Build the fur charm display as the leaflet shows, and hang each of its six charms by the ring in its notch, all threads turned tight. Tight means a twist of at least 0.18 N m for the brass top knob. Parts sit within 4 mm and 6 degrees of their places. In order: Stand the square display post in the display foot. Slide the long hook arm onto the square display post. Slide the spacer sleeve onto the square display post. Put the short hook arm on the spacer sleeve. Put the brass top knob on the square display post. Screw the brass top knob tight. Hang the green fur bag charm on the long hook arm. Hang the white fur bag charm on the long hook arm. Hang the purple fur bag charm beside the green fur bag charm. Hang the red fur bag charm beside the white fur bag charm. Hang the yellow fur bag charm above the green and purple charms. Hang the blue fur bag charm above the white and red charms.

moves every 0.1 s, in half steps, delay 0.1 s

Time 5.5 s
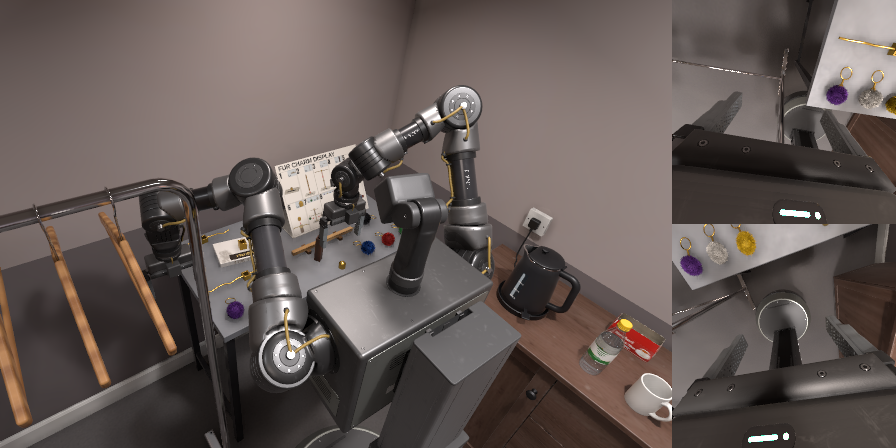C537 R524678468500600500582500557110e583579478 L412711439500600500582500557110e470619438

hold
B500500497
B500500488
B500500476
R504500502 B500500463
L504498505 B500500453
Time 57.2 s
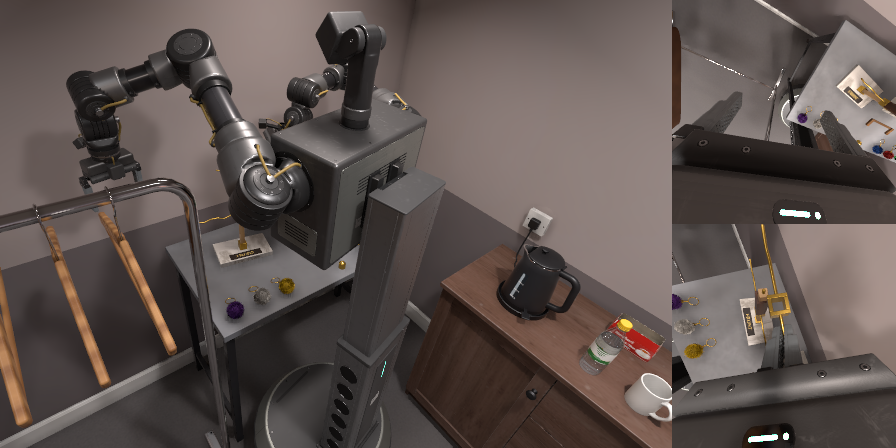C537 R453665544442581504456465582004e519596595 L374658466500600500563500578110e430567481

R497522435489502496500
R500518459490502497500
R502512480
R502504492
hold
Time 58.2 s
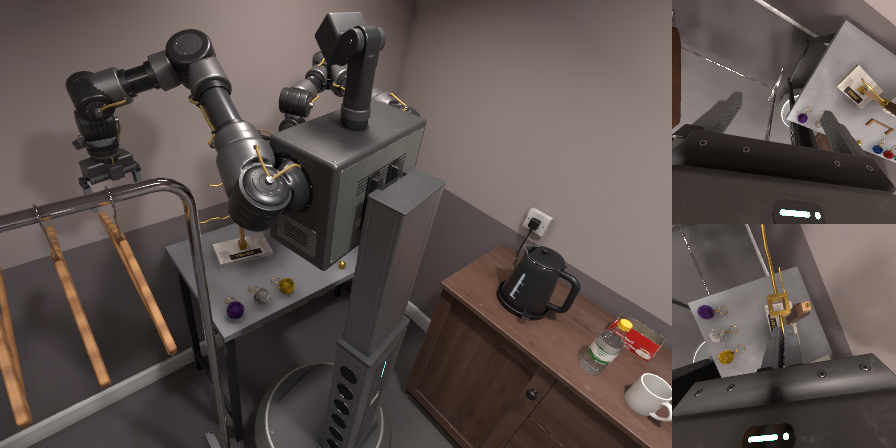C537 R452670529445584497456474586004e506595588 L374658466500600500563500578110e430567481

R477506547498498499500
R482506538
R484508525
R490508515
R494512506
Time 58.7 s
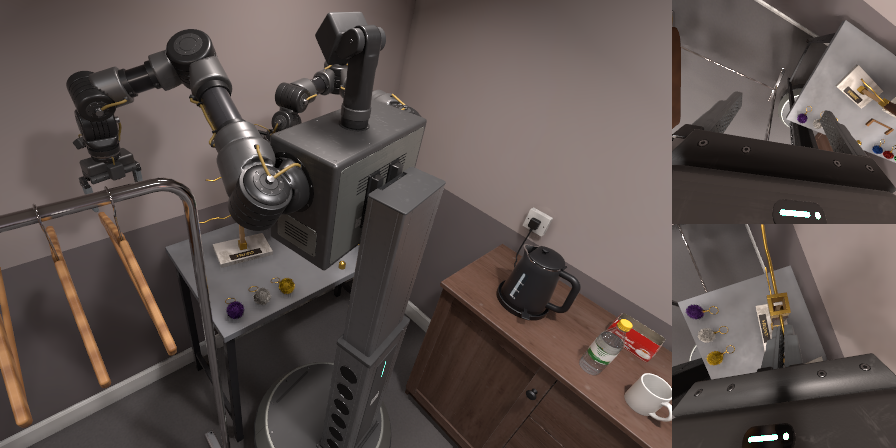C537 R447671539446584496455476586004e515601593 L374658466500600500563500578110e430567481

R498512504
R501514503
R502514501
R501514498
R501512498
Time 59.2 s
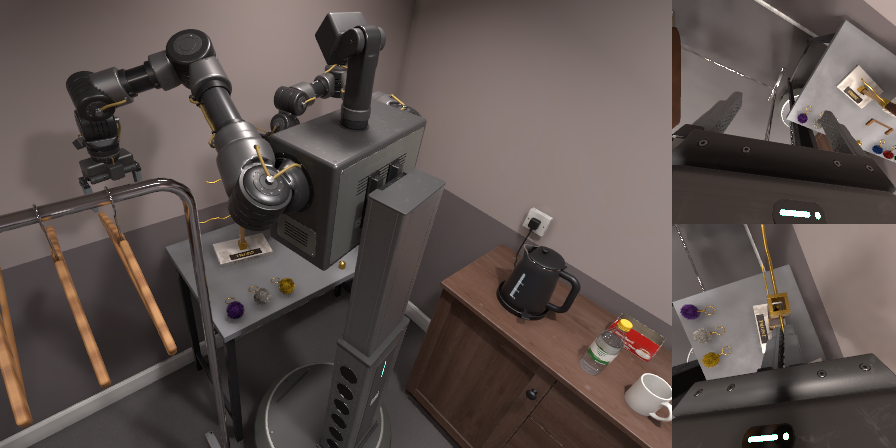C537 R446675540446584496455475586004e516604594 L374658466500600500563500578110e430567481

R501508498
R500504500
hold
hold
hold
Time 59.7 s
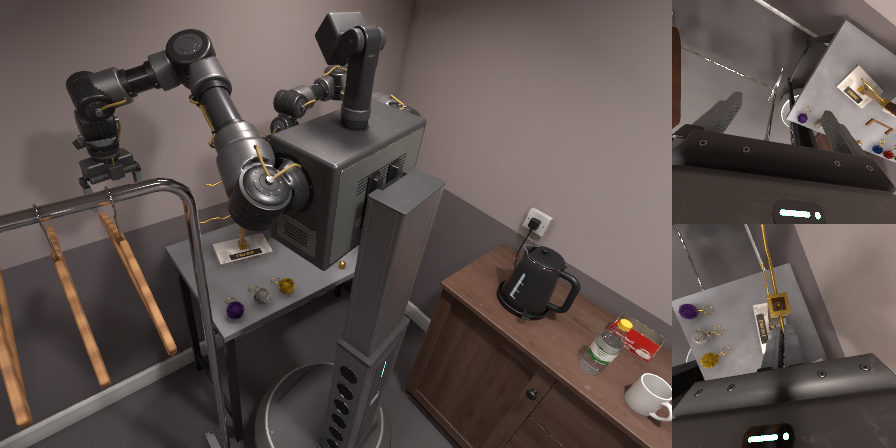C537 R446677540446584496455476586004e516606594 L374658466500600500563500578110e430567481

R501510498
R501520498
R500522500
R499514502
hold
R503502499
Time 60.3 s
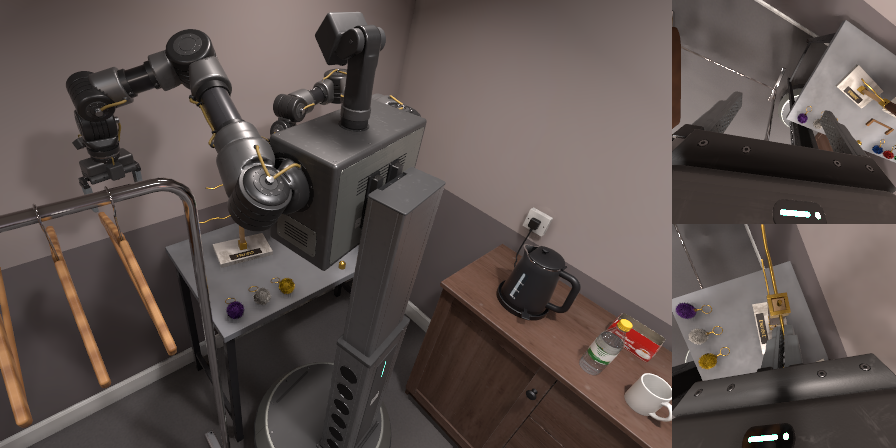C537 R446680540446584496455475586004e516609594 L374658466500600500563500578110e430567481

hold
hold
hold
R500502500500500500514
hold
hold
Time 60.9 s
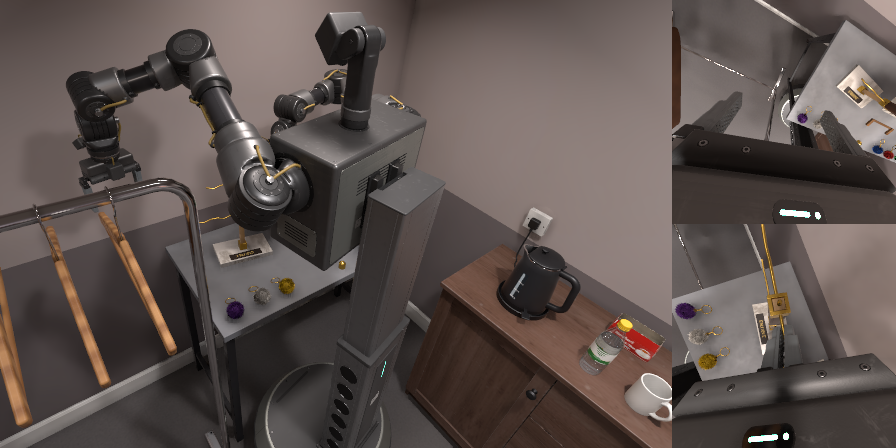C537 R446680540446584496455475586004e516610594 L374658466500600500563500578110e430567481

hold
R504492500
R515476501
R531458501499498497524e511450508
R548440499501494494500e518434508
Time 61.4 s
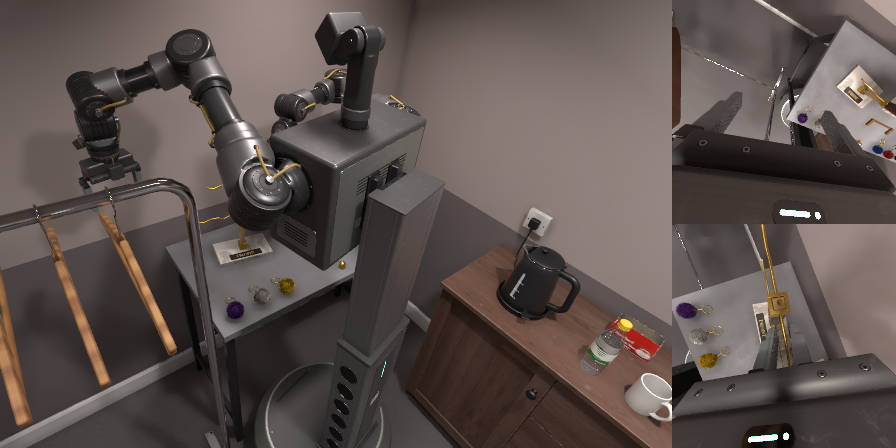C537 R447679540446584496455475586018e517608595 L374658466500600500563500578110e430567481

R569450490501486487500e526440510
R590482481500476479500e531462510
R601526478500470475500
R598558483503464474500
R590578490502462476500
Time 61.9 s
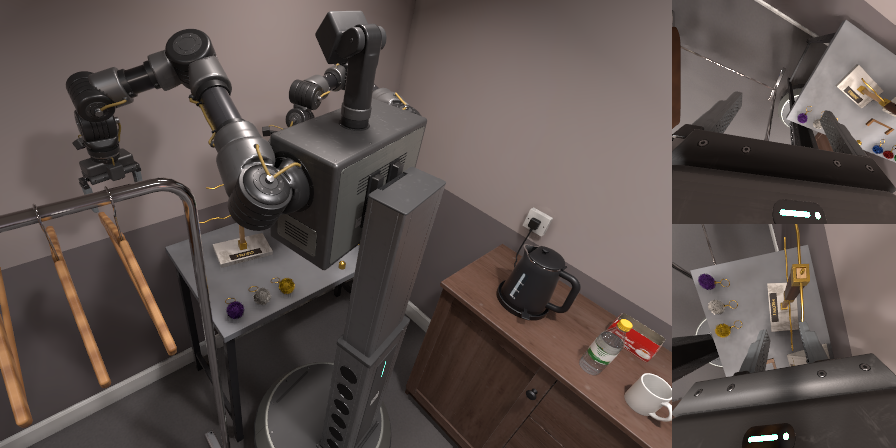C537 R465672537457590489441481579042e524598597 L374659466500600500563500578110e430567481

R585592494501462478500
R579596498502462480500
R578600499504460484500
R576600498505460487500
R580600496507460488500e527568501
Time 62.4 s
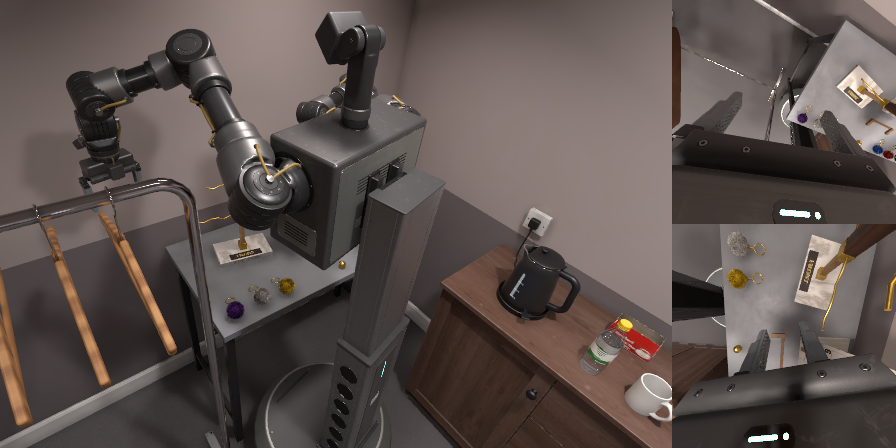C537 R485694536478596481417492555042e531614600 L374658466500600500563500578110e430567481

R583596493508460490500
R588590489509460491500
R594584483511460492500
R595576477512460495500
R600570472514460496500
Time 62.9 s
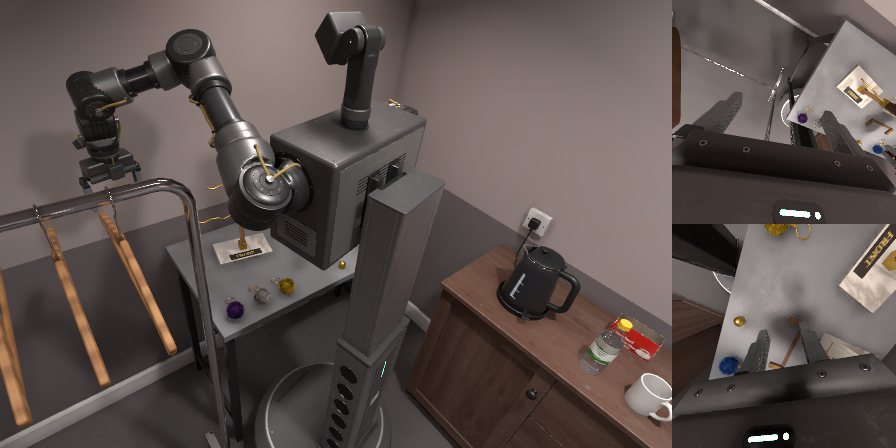C537 R506717534493598482403497523042e538631598 L374658466500600500563500578110e430567481

R602562472518462496500
R596552471520466497500e476570464
R580540471519472499500e456564460
R558530477514478499500e442546459
R535520485510486499500e446528470
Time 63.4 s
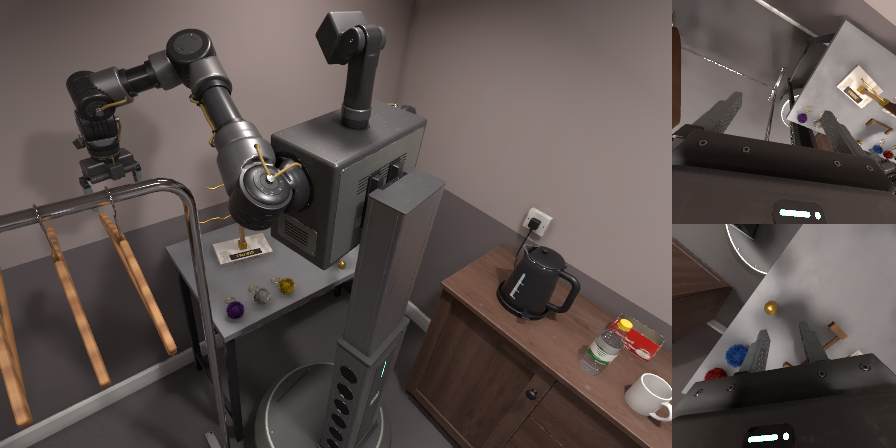C537 R530732527500600495400499492042e536649591 L374658466500600500563500578110e430567481

R517510493e460510481
R507504499503498499500e480502491
Re492500498
hold
hold
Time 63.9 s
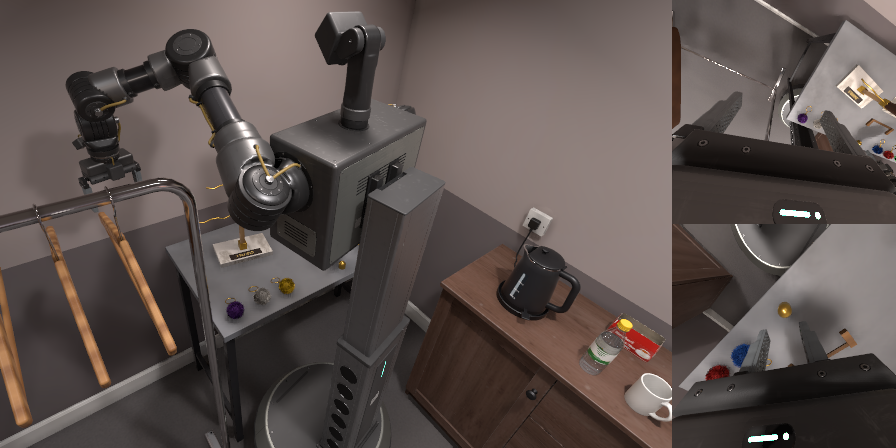C537 R535734525500600500401500485042e528653586 L374658466500600500563500578110e430567481

R497522496
R497546494
R500572496
R501582498499500502500
R502574501
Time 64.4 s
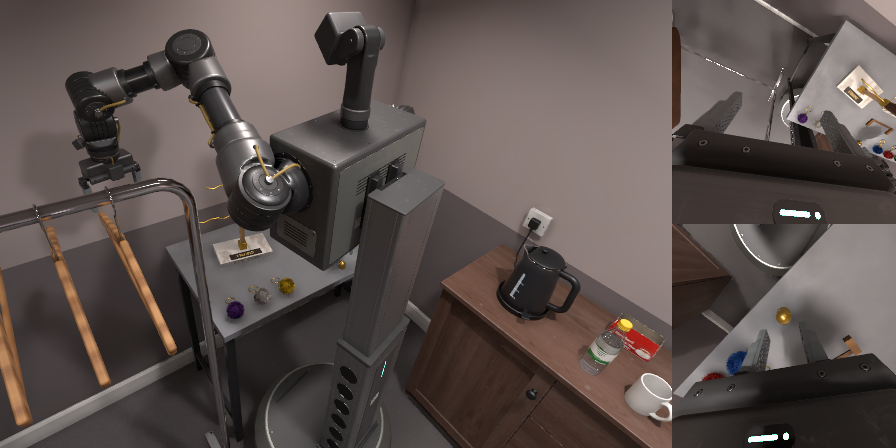C537 R534745524501600500401501485042e541660586 L374658466500600500563500578110e430567481

R502556501
R498536499e527510497
R498526499
R498516499
R501508498
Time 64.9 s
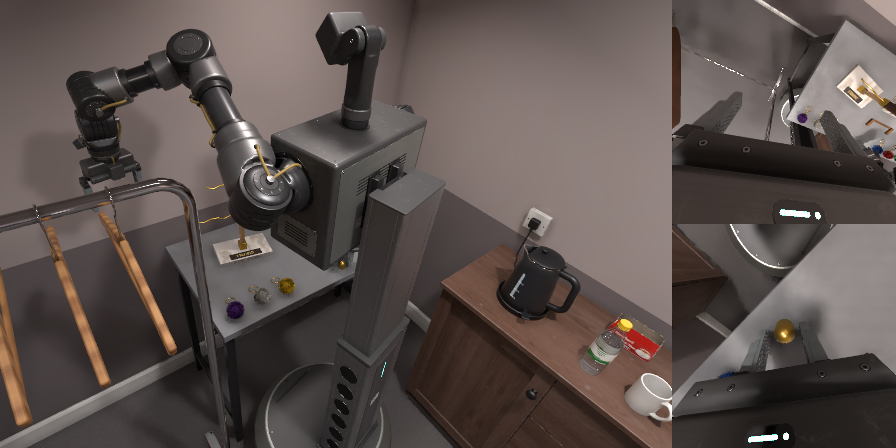C537 R535756524500600500401500485042e549663585 L374658466500600500563500578110e430567481

hold
R500500500
hold
R498500499500500500460
R498500499500500500460
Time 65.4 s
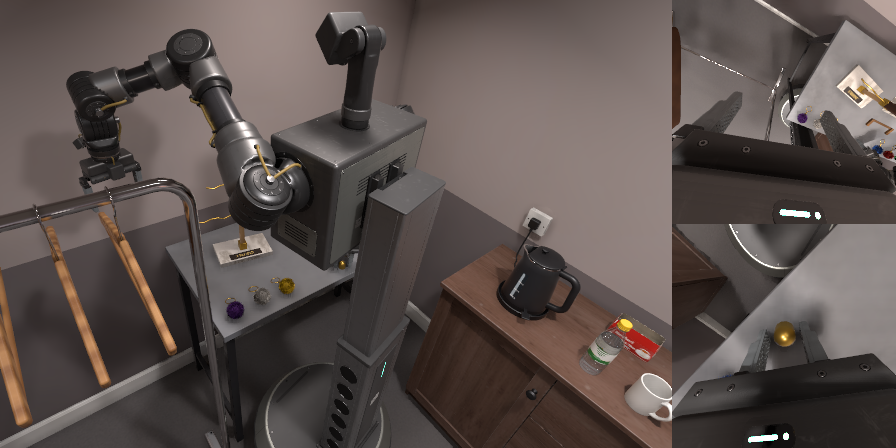C537 R535757524500600500401500485042e549663585 L374658466500600500563500578110e430567481

R500500500500500500461
hold
hold
hold
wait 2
R500474500500498500500
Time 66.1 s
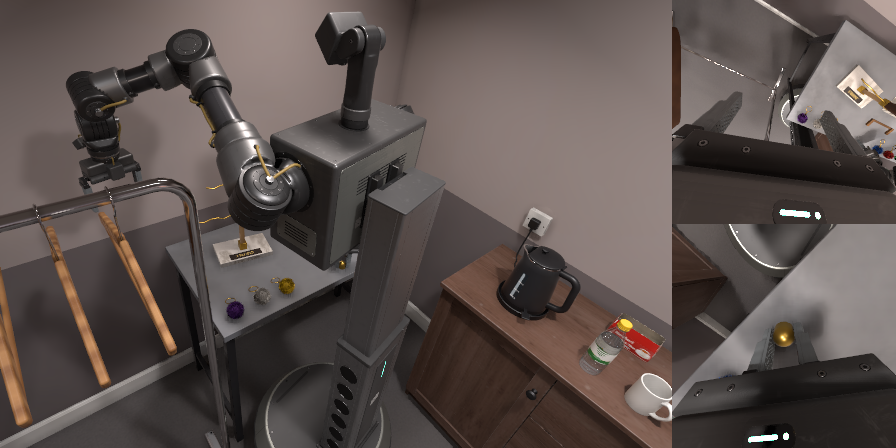C537 R535757524500600500401500485027e549663585 L374658466500600500563500578110e430567481

R494448499500494500500
R471426498496480500500
R449418497494468499500e404452513
R434416500492460498500e390436510
R427418501494458499500
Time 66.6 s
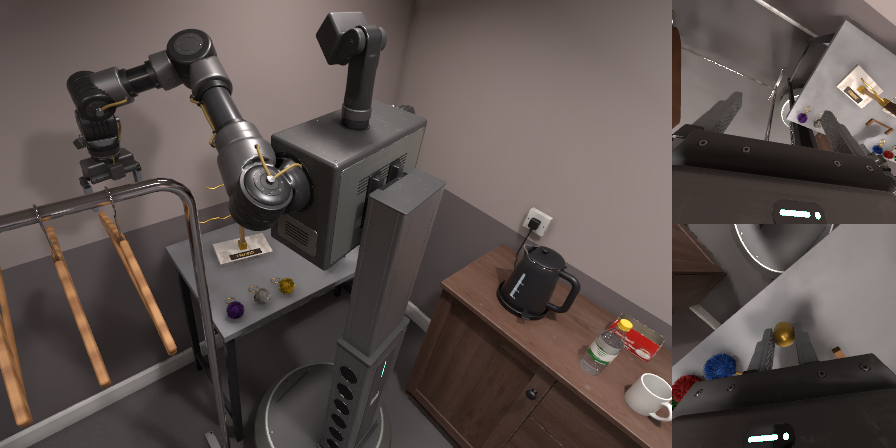C537 R528742524499600496404498471027e540657587 L374658466500600500563500578110e430567481

R422422501494456499500
R423422499495456502500
R426424498495456502500
R426424498496458503500e428410497
R426426498496458503500e430400494
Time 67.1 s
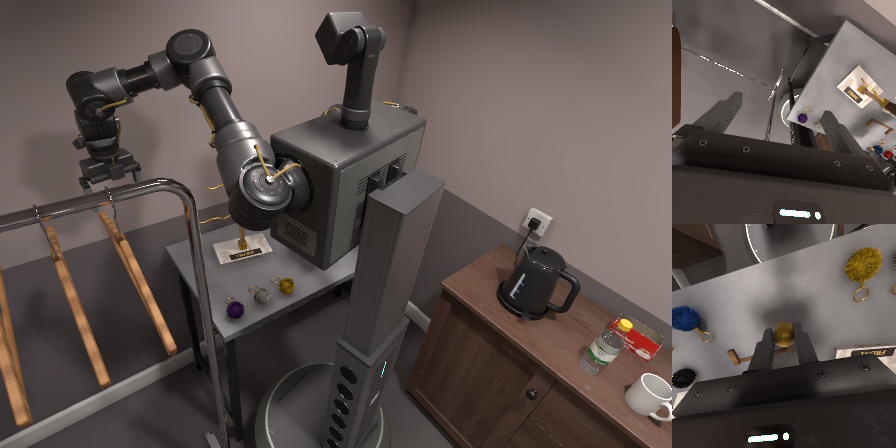C537 R510723524501600491422496438027e518640588 L374658466500600500563500578110e430567481

R426426498498458504500e439400494
R428428499498458504500e457414495
R429430500498458504500e467420493
R429432500498458504500
R428432502500458504500
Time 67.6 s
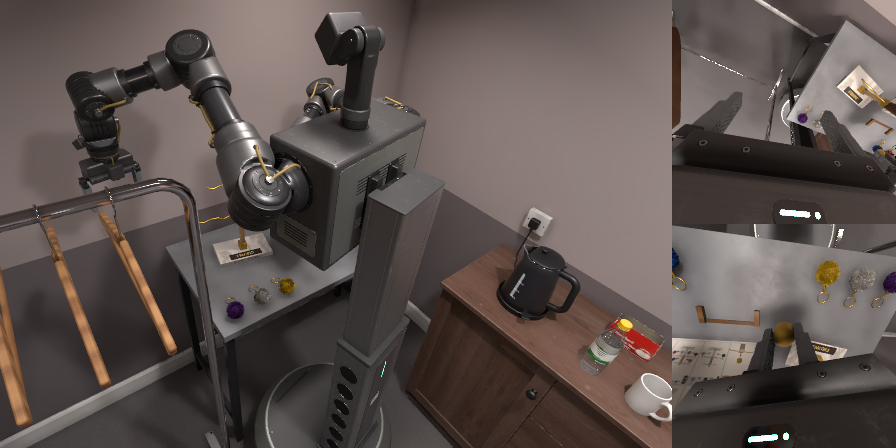C537 R490704524502599490452492412027e502613586 L374658466500600500563500578110e430567481

R428434502500458504500
R428436502502458505500
R429438500503456504500
R431440501503458504500e473428469
R431442501503458504500e473418462
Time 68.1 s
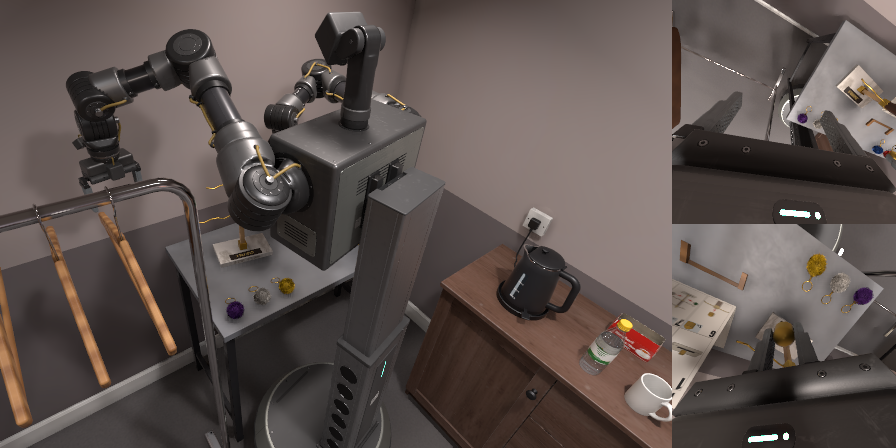C537 R474689524502600492484492402027e498601582 L374658466500600500563500578110e430567481

R430444503504458505500e476426464
R427446504504458505500e478444465
R429450504504458505500e479454463
R426454505505458503500
R429458504505460503500
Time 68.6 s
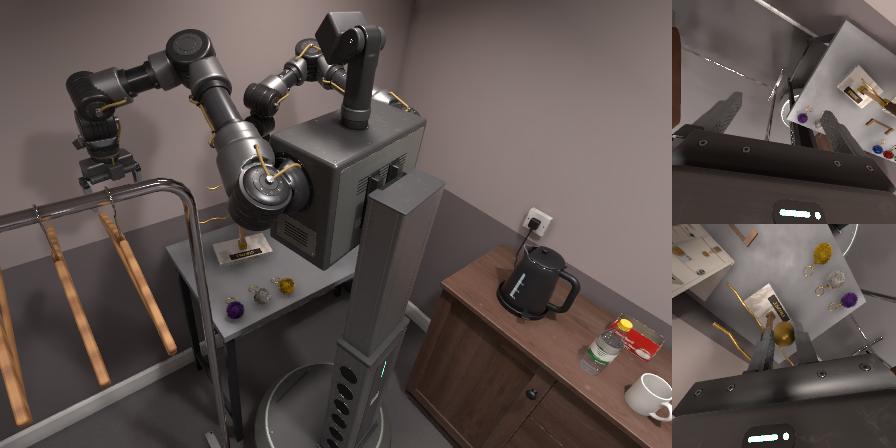C537 R455675526501600496524496403027e490583571 L374658466500600500563500578110e430567481

R436466504505464503500
R451476503505470503500
R467484502505478503500
R483492502504488502500
R494496503
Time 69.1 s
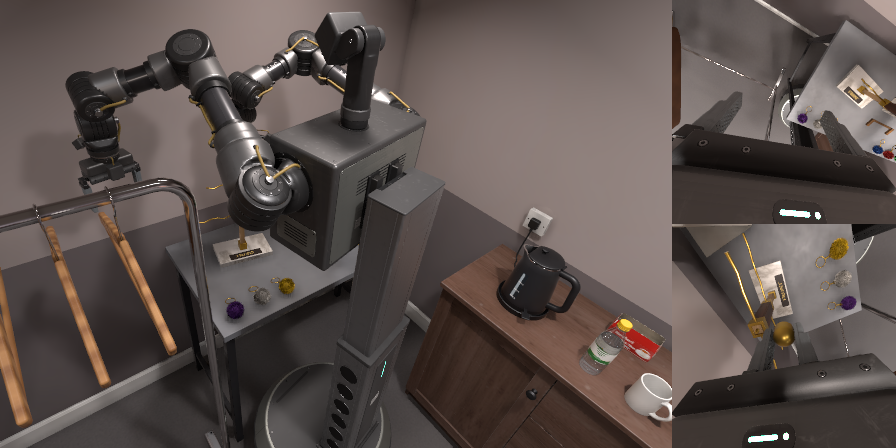C537 R444670526500600500545500411027e487578564 L374658466500600500563500578110e430567481

hold
R500498500500500500500
R501500498
hold
hold
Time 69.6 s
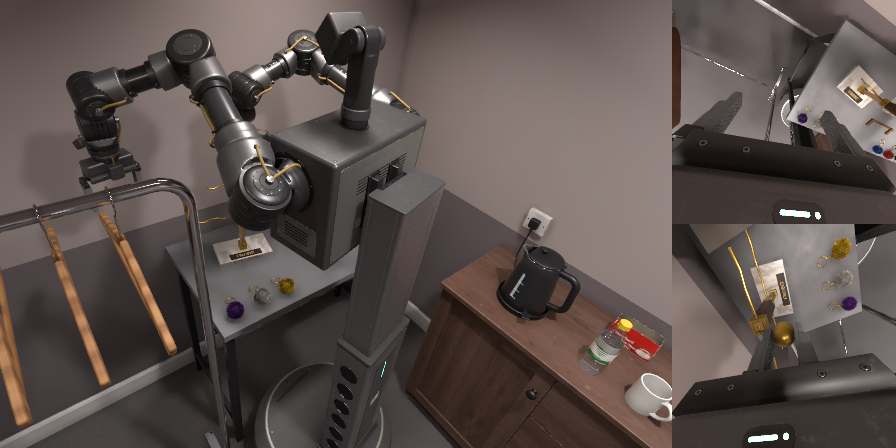C537 R443670526500600500546500411027e486578564 L374658466500600500563500578110e430567481

R494500515
R485502531498500499500
R481504540
R482506538
R485506531
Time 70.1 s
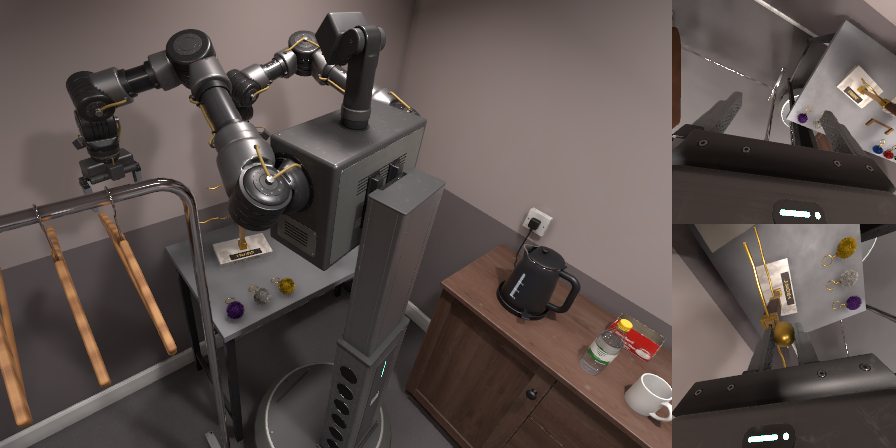C537 R440670532500600500546499411027e487578565 L374658466500600500563500578110e430567481

R488506521
R494508511
R497512505
R499514502
R500516500
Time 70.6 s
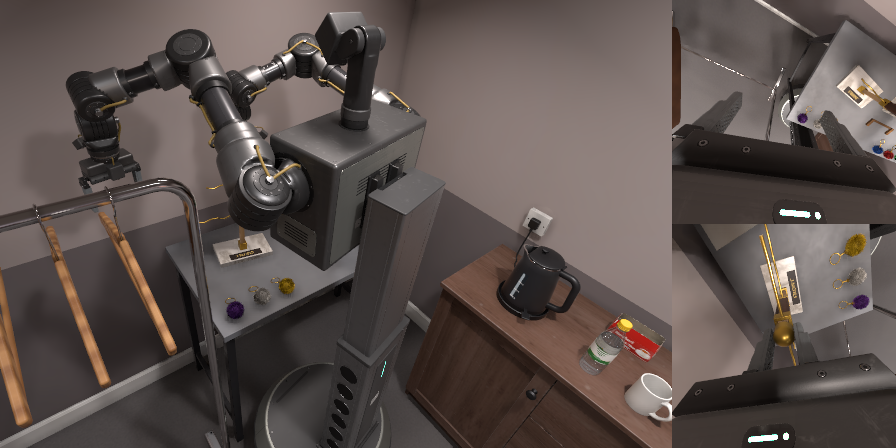C537 R438673536500600500546500411027e487580566 L374658466500600500563500578110e430567481

R500516500
R503514499
R501510498
R501508498
R500504500
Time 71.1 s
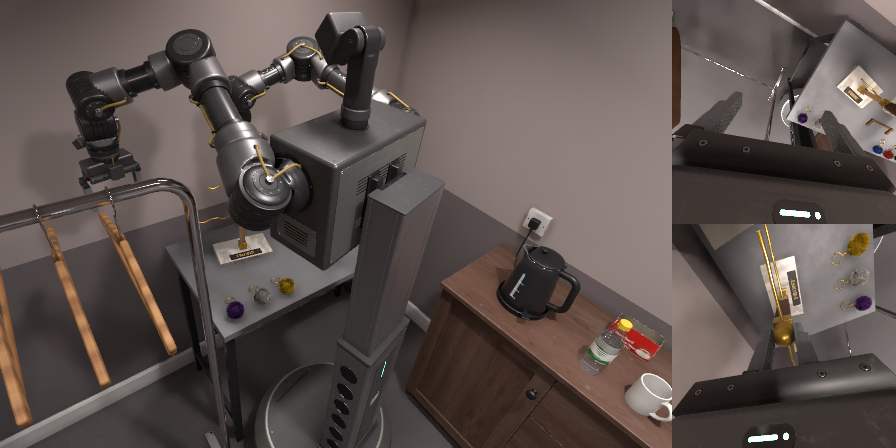C537 R438676536500600500546500411027e486583566 L374658466500600500563500578110e430567481

hold
hold
hold
R500504500500544500500
R500504500500590500500
R500504500500616500500e500512504
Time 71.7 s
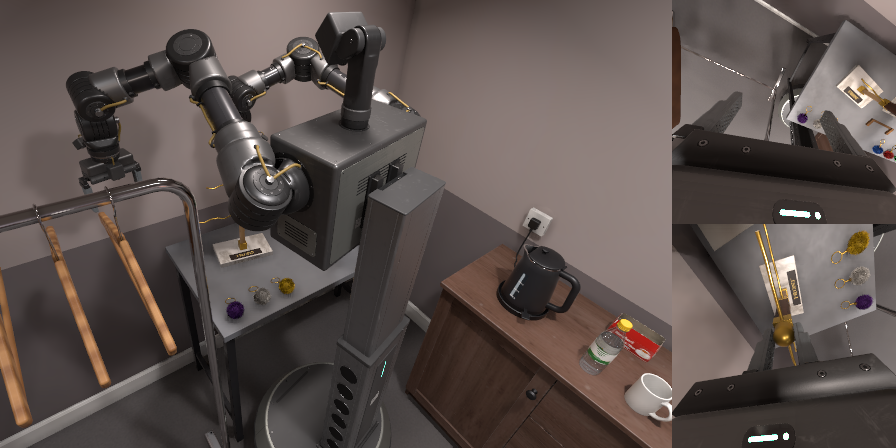C537 R438676536500600500529500404027e486585567 L374658466500600500563500578110e430567481

R502504501500618500500e500500500
R502504501500620500500
R502504501501620498500e498502499
R499504502501620498500
R499504502501618498500e497498496
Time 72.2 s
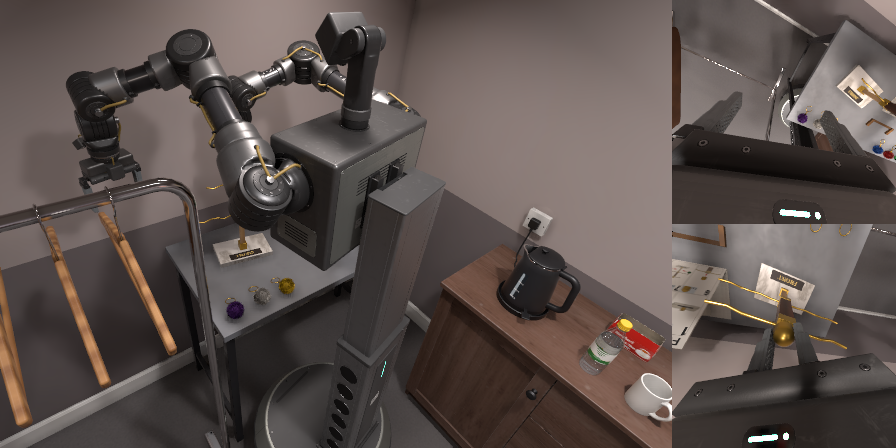C537 R438676536500600500443500418027e486585567 L374658466500600500563500578110e430567481

R502502501500618500500e500502500
R502502501500620500500e499496497
R502502501500620500500e500500500
R500502500501620498500e497498496
R500502500501618498500e500500500
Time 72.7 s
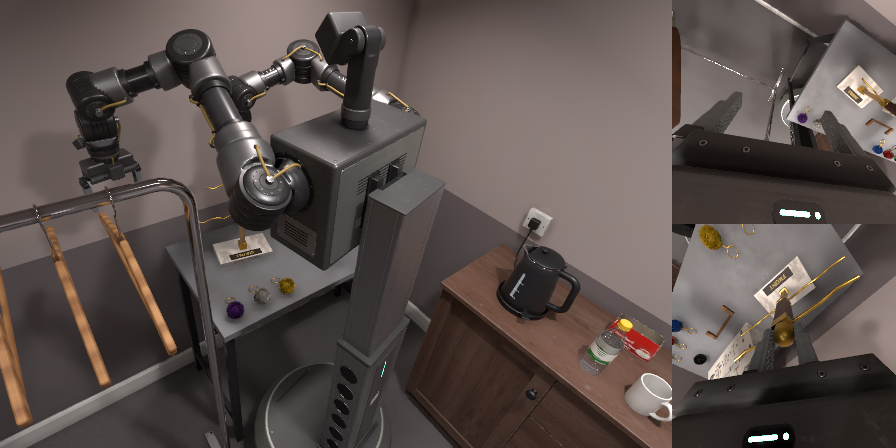C537 R438676536500600500400500505027e486585567 L374658466500600500563500578110e430567481

R500502500501618498500e498502499
R502502501500618500500e500500500
R502502501500620500500e498504499
R502502501500618500500e499498497
R500502500500618500500e498502499
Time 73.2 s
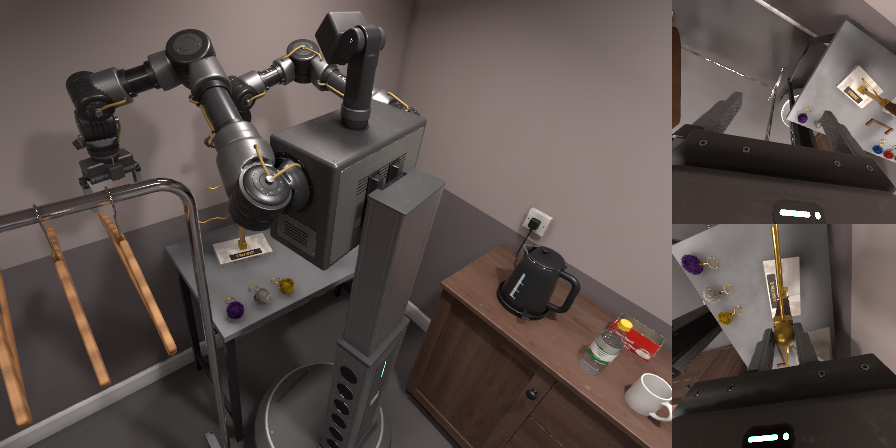C537 R438676536500600500451500587027e486585567 L374658466500600500563500578110e430567481

R500502500500616500500
R500502500500612500510
R501502503500574500500
hold
R500502500
